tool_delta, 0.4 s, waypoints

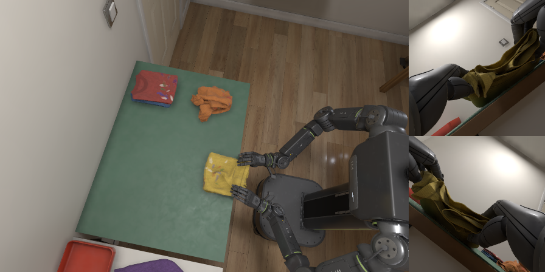R 245 1127 292, -90 43 -5, -43 -90 -3, 3, tips 13 29 105, 17 45 106, 2 44 107, -11 38 103, -23 70 92. L 220 1134 174, -81 44 40, 39 90 -20, 5, tips 14 -56 98, 17 -75 107, 4 -72 105, -10 -75 103, -23 -76 91. Base. Camera 1155, 6 93 36, 100 -7 0

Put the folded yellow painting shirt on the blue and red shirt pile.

R498532491512500501497t501512496i500490496m501491496r500500500l500500500 L497479493489500500495t501493496i500504500m500502500r500500500l500499500 B500500500
